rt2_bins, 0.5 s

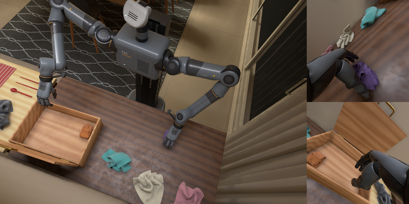R 515 -356 1043, 4 1 -100, 99 12 4, 34, tips 17 22 123, 26 72 124, 6 72 125, -15 72 121. L 359 353 841, -5 0 -100, -100 6 5, 96, tips 17 13 122, 29 -106 123, 6 -107 125, -18 -107 121. Base. Camera 774 319 2074, -44 -12 -89, -40 91 8

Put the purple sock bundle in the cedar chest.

0 128 128 128 128 128 128 165 128 128 128 128 128 128 128 128 128 128 128 128 127 127 111 127 117 128 0 128 128 128 128 128 128 128 128 128 128 128 128 128 128 128
